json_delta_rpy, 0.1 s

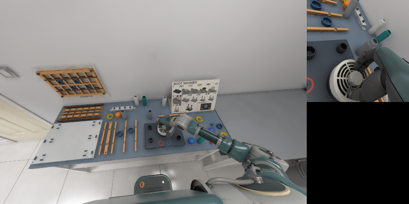R 438 -119 139, 0 -1 -100, 76 65 -1, 43, tips 15 18 124, 23 76 125, 6 75 125, -10 41 66, -22 39 60. Base. Camera 128 -12 837, 62 -6 -78, -9 -100 0

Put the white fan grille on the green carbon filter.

{"arm": {"position": {"x": -0.6, "y": -0.7, "z": 0.1}, "rotation": {"roll": -0.4, "pitch": 0.2, "yaw": 8.2}}}
